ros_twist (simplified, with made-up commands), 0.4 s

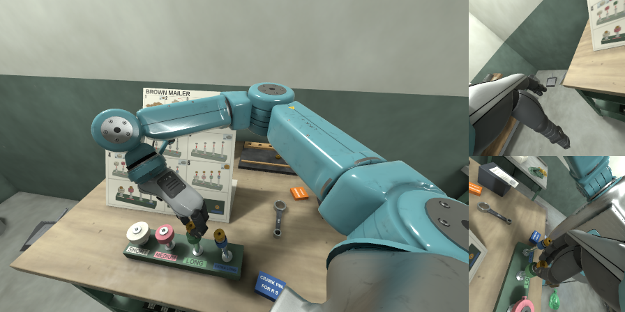R 371 -151 972, 0 0 -100, -98 -19 0, 13, tips 16 31 124, 24 59 125, 7 61 125. L 516 236 1001, 0 0 -100, -100 0 0, 96, tips 15 12 123, 21 -106 124, 4 -106 125. Base. Head -46 36. Camera 157 -63 1309, 56 -58 -59, -72 -70 0

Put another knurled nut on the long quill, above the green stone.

right_twist: {linear: {x: 0.003, y: -0.003, z: -0.008}, angular: {x: 0.00, y: 0.00, z: 0.00}}
right_gripper: {position: 0.000}
right_thumb: {thumb_x: 0.000, thumb_y: 0.000, thumb_z: 0.000}
right_index: {index_x: 0.000, index_y: 0.000, index_z: 0.000}
right_middle: {middle_x: 0.000, middle_y: 0.000, middle_z: 0.000}
left_twist: {linear: {x: 0.000, y: 0.000, z: 0.000}, angular: {x: 0.00, y: 0.00, z: 0.00}}
left_gripper: {position: 0.096}
left_thumb: {thumb_x: 0.000, thumb_y: 0.000, thumb_z: 0.000}
left_index: {index_x: 0.000, index_y: 0.000, index_z: 0.000}
left_middle: {middle_x: 0.000, middle_y: 0.000, middle_z: 0.000}
cmd_vel: {linear: {x: 0.000, y: 0.000}, angular: {z: 0.000}}
head: {pan: 0.00, tilt: 0.00}
